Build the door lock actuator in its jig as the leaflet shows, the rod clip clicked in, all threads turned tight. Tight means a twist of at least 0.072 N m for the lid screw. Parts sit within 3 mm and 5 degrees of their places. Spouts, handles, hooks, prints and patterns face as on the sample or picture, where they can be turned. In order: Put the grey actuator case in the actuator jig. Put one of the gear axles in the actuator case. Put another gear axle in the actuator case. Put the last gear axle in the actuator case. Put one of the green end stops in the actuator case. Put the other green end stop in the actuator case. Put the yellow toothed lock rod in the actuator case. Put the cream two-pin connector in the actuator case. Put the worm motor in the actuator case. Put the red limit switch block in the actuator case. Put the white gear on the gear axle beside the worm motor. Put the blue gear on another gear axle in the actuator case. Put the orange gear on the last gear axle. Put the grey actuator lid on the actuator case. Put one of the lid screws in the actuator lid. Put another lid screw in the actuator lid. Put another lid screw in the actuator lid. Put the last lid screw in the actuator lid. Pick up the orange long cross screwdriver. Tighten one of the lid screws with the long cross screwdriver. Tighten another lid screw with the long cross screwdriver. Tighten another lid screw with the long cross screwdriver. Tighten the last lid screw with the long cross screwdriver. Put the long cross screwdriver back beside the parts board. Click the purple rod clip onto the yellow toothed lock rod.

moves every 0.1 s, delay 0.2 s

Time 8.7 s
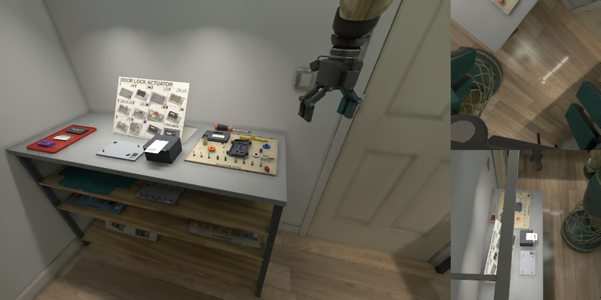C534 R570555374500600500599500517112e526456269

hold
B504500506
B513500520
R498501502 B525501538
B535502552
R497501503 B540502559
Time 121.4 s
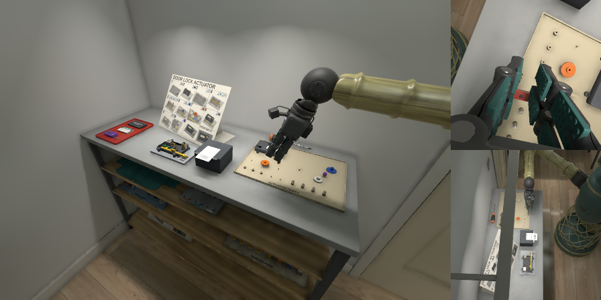C534 R538586378470594513543501590019e660541305

R442500533501531501500e439459541
R443501533501531501500e436466539
R443500532502531501500e432471537
R443500532501531500500e427472534
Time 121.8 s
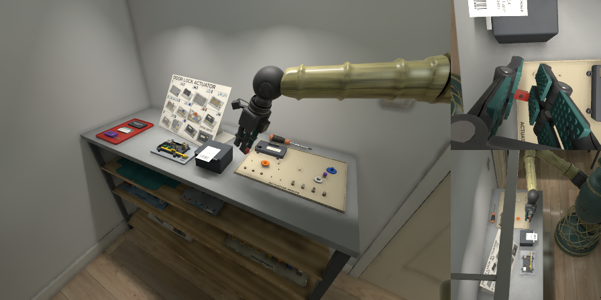C534 R513587392479594525578501563019e636522323

R443500533501530500500e423473530
R443500533501530500500e420477525
R444500532501529500500e419484522
R442500533501529501500e416491520
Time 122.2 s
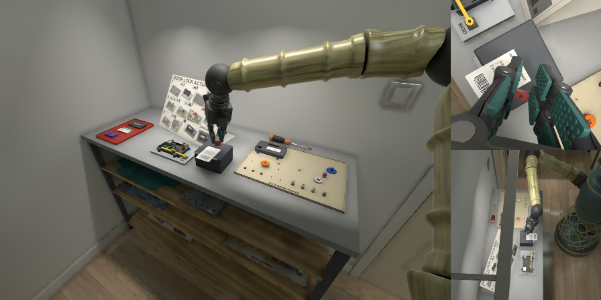C534 R488587406492594532597500522019e605510338

R441500534502527501500e416498517
R441501533501525500500e415505515
R441500533501523500500e416512513
R441501534501521500500e418519510
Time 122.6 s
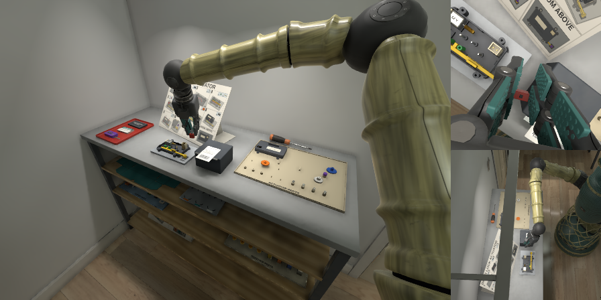C534 R464586420506594532598500481019e570505347

R443507533502517500500e421528509
R446517531502513500500e427536507
R460530523502508500500e446535507
R478541514e472530508
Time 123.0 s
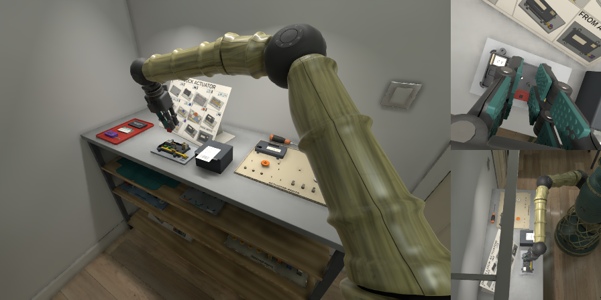C534 R442587432515595529590500456019e534514352

R493539506501500501500
R500530503
R501518501
R500508500
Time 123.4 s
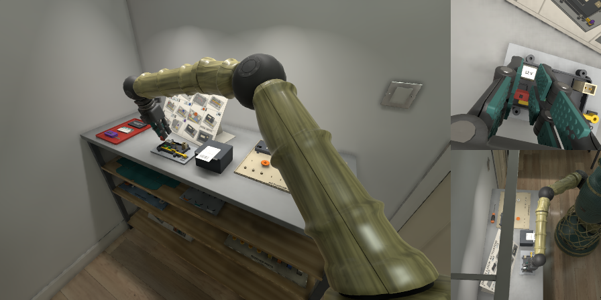C534 R430602439517594529586500450019e518526355

R500502500
hold
hold
hold
hold
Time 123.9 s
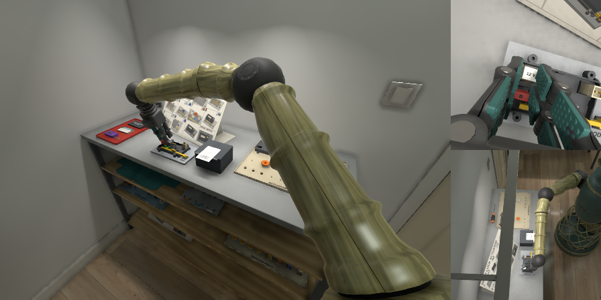C534 R430607439516594529587501450019e518528356

hold
R501500499
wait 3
R501503500
R502505500501499499500
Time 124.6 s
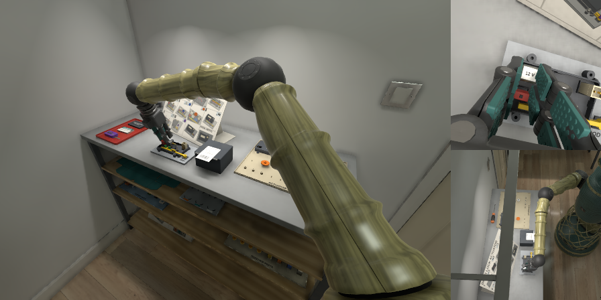C534 R430607439516594529587501450019e518528356

R501507500
R500506500
R500506500
R500505500
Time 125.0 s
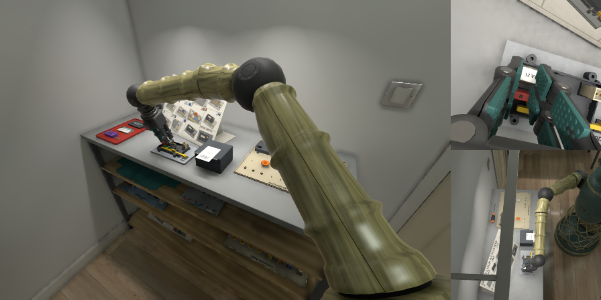C534 R430610439517594530587500451019e518528356

hold
R500503500500500500500
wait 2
R501505500
R502508501501500499500
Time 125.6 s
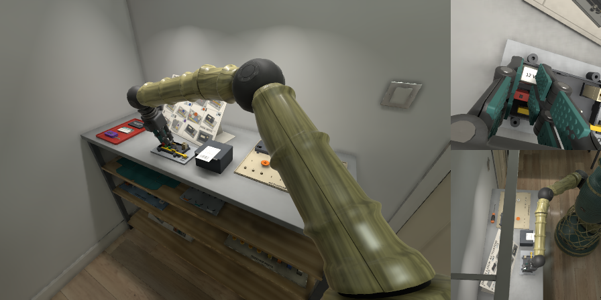C534 R430611439516594530587501451019e518529356

hold
hold
R501504500499500500500
R500501500499500500510
R500500500499500500506
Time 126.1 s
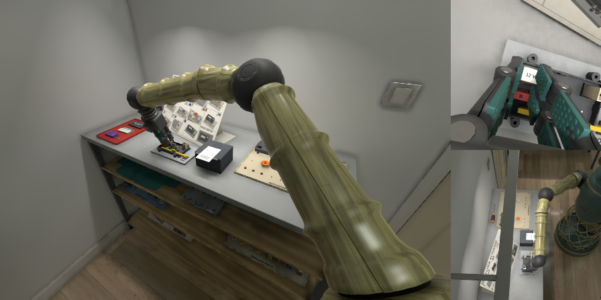C534 R431611439517594531587501451019e518529356

hold
hold
R500499500
R500495500e504501501
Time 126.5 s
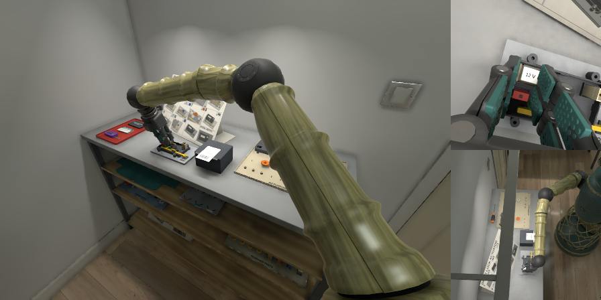C534 R430611439517594530587500451025e518529356

R500490500
R501483500
R501475499
R510464496
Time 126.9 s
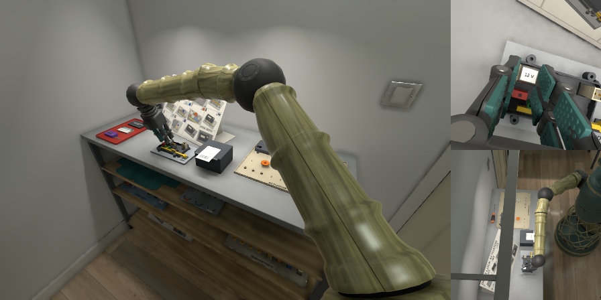C534 R431608439517594530587500451025e519529356

R522459492500499501500e528472493
R541470486500497501500e550469495
R556487480500495500500e565470495
R563497478500494500500e571474494
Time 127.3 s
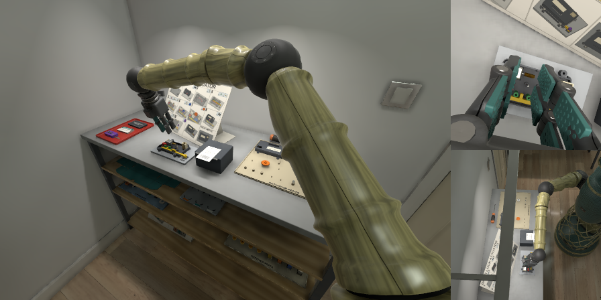C534 R437593437516594530588501452025e524520353

R563500477499493500500e572479491
R563501476499492500500e571483488
R564501476499491500497e571488486
R564501477500491500497e571492483
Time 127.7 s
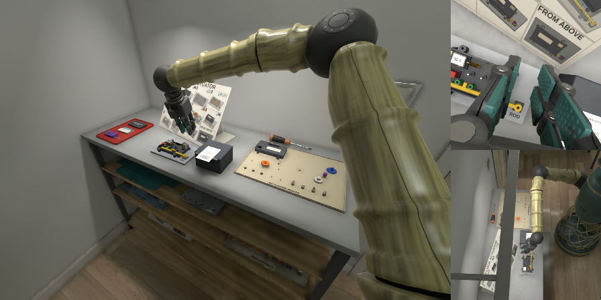C534 R463591427512594533592502461025e553508350

R564501477500490499497e570496481
R564502477500489499500e571500478
R562501477500489500500e570504475
R563501477500490499500e569508472
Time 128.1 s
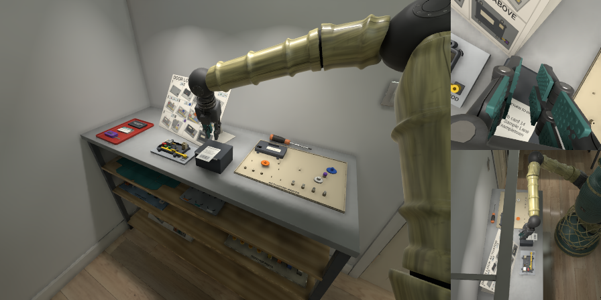C534 R491591417507593535597502475022e584504342

R563500477500490499500e569513469
R562500477501490499500e568517466
R562501477501490499500e567522463
R562501477501490499500e565527460
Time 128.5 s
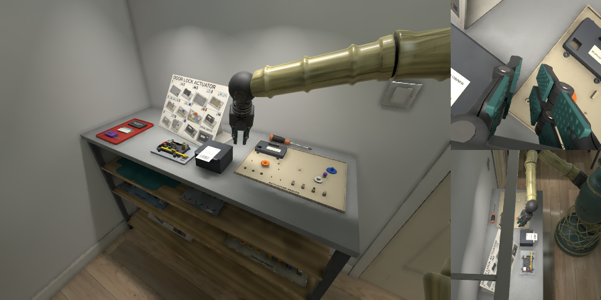C534 R518591407502593538599502490022e615507330

R563501478501490499500e563533457
R562501478501491499500e560538455
R561501478501492499500e555544455
R558501479501493498500e550548455
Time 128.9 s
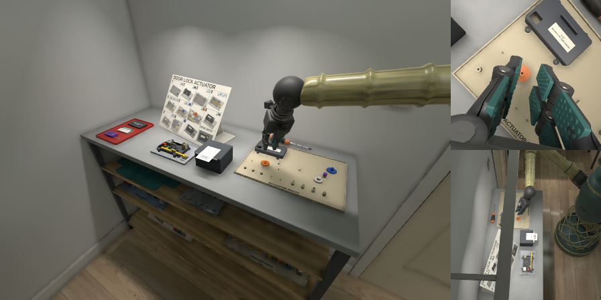C534 R545591397496591540600502505022e644519312

R557501479501494498500e545554456
R556504480500496499500e539560458
R554509481500497499500
R543519485
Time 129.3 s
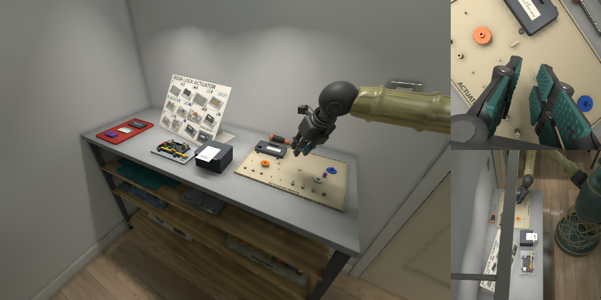C534 R570591388493590542599501516022e666541292

R527530490e515551481
R513532496
R505525499
R500513499
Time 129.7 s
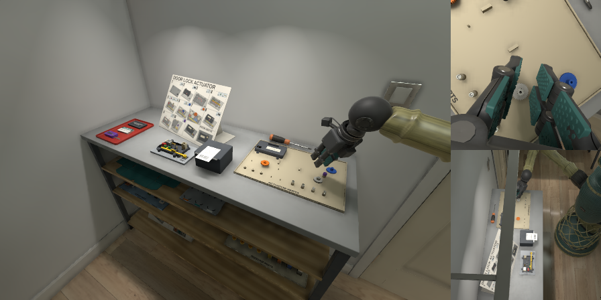C534 R585601382492590542598501518022e677566278

hold
hold
hold
hold
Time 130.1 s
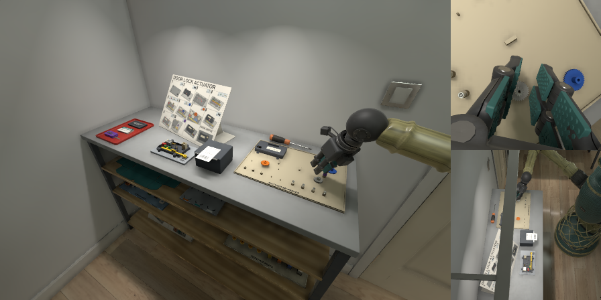C534 R586606382492591542598500518022e678570277

hold
hold
R499500500
hold
R499499500
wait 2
R499508501
R499516501
R499517501
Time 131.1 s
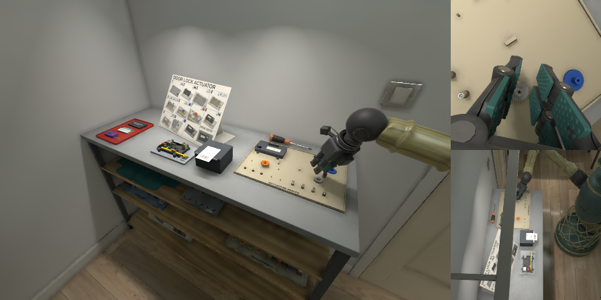C534 R586606382493591542598500518022e678570277

R499514500
R499508499
R499502499500500500478
hold
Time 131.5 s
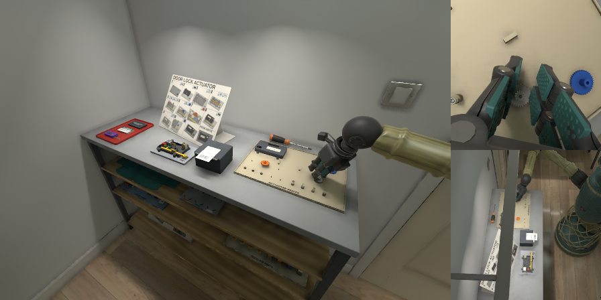C534 R586612383493591542598500518022e678571277

hold
hold
hold
R500495500
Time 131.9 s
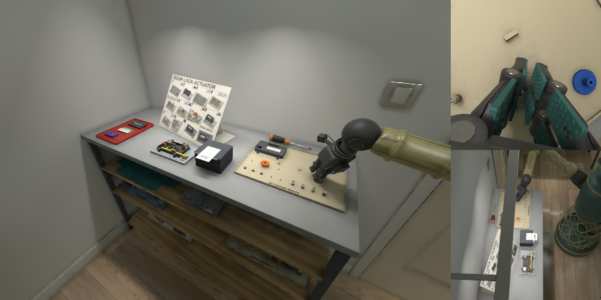C534 R586613382493591542598500518010e678572277

R500490500
R499484500
R499478500
R497464501
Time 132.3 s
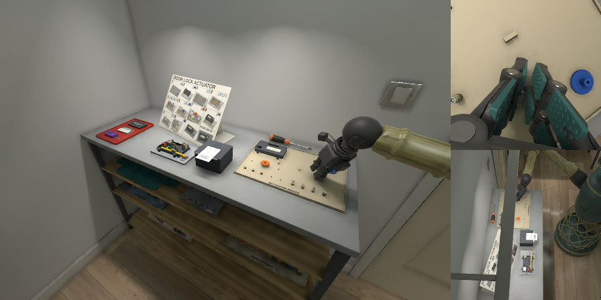C534 R586611383492591542598500518010e678571277

R491453503
R474453508
R457464515500501500500
R445479520500502500500
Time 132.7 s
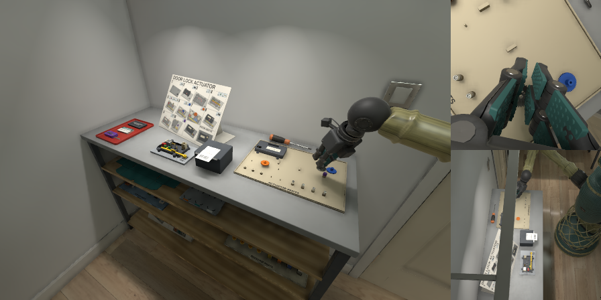C534 R584597383492591542598500518010e676564280

R439492521500502500500
R438499522501502500500e457449545
R439501523501502501500e454458545
R438501523e450462543
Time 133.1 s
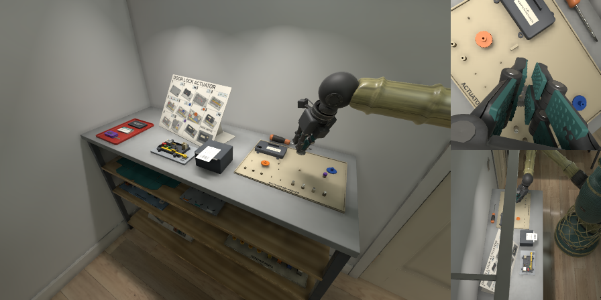C534 R563586391494591541599500515010e663536296

R437500522501502501500e447466542
R436499522501503501500e444471541
R437500523e442476539
R438501523500502501500e442481536
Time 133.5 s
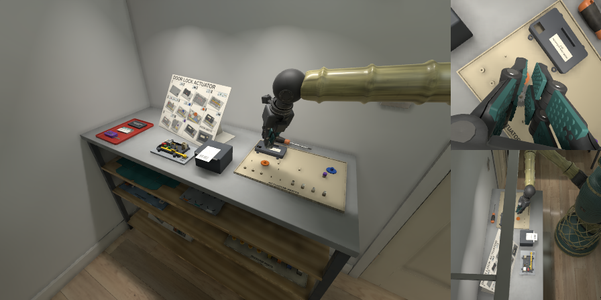C534 R536586401495591542599500512010e641519315

R438500522501503501500e440484534
R438500522501503500500e440488531
R438500523501502500500e439492529
R438500524501502501500e439496527
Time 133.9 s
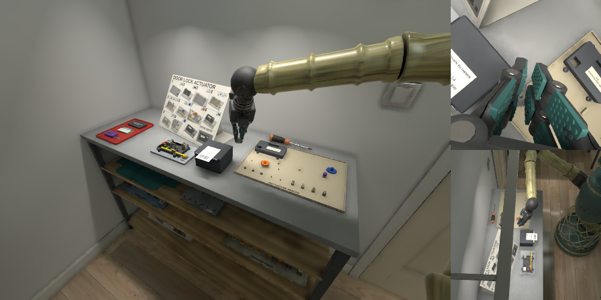C534 R509587411497591541600500508010e615509331

R439500523501502501500e439499524
R438500523501502501500e438502522
R438500523501502500500e438506520
R438500523501502500500e437509518
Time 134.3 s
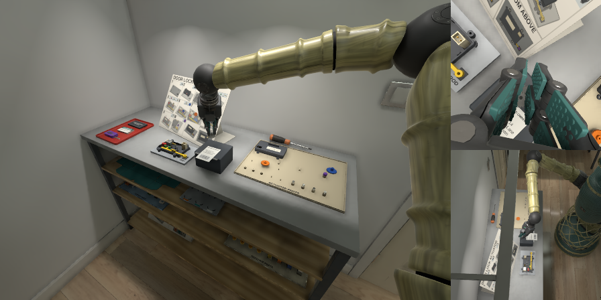C534 R482587420498591542600500504010e588507343

R439501523e438511515
R440503524501501501500e438515513
R443510522e441520512
R459524516e457521510
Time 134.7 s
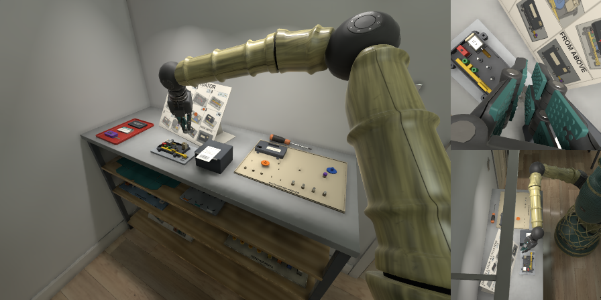C534 R456587430500591541600500502010e560510351

R478534510e476520509
R493532506e491516508
R500524503e498511506
R502513501
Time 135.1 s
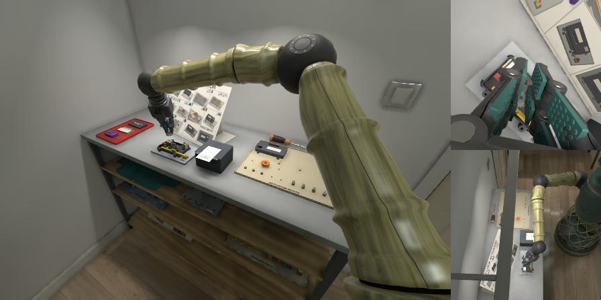C534 R437596437500591542600500501010e541519356

R501505500
R501501500
hold
hold
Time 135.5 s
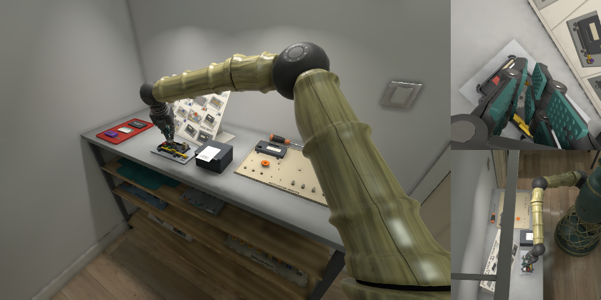C534 R437603437499591542600501501010e540522357

hold
hold
hold
R500500499
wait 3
R500504501497500500500
R500507502494500500500
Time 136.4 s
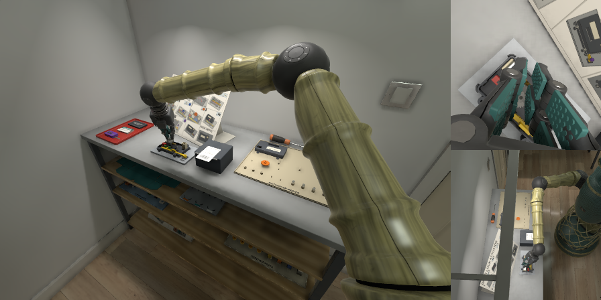C534 R437603437499591542600501501010e540522357

R500507502495500500500
R500505501
R500504499
R500504499
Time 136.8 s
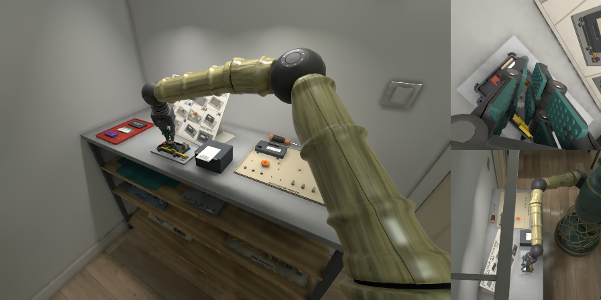C534 R437605438499593537600501501010e540525358

hold
hold
R500499500
hold
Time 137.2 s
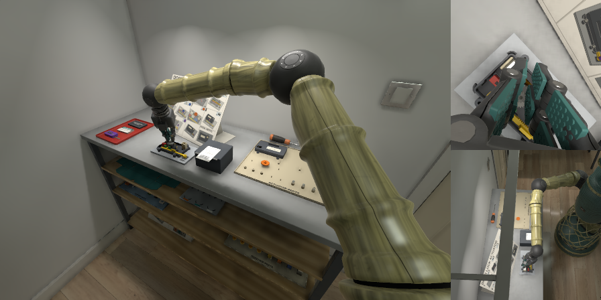C534 R437607438499593537600501501010e539525359

R500501500
R500504499502500500500
R500507499504500500500
R500508499504500500500
